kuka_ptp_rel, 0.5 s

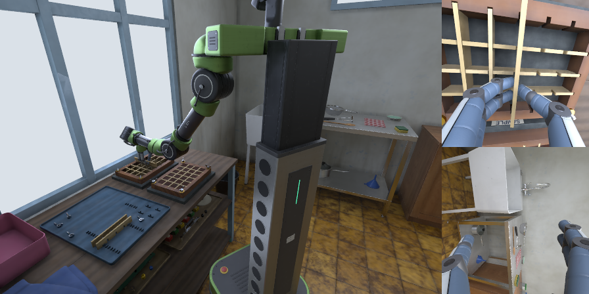R joints 48 2 131 0 -100 0, 433 -609 306, 65 -71 -28, 19 -21 96, 126, tips 0 -75 146, 12 74 147, -12 74 147. L joints 26 31 64 48 -89 97, 649 389 81, 9 -11 -99, 52 -84 14, 1, tips 0 10 145, 12 -8 146, -12 -8 147. Torso joints 620. Base. Camera -654 619 721, 79 -46 -40, -51 -86 -1

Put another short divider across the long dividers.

L: PTP_REL {A1 -0.33, A2 -0.43, A3 0.30, A4 -1.50, A5 -0.13, A6 -0.22}
L: GRIP(0.0)
L: SET_middle({middle_x 0.0, middle_y 1.3, middle_z -0.4})
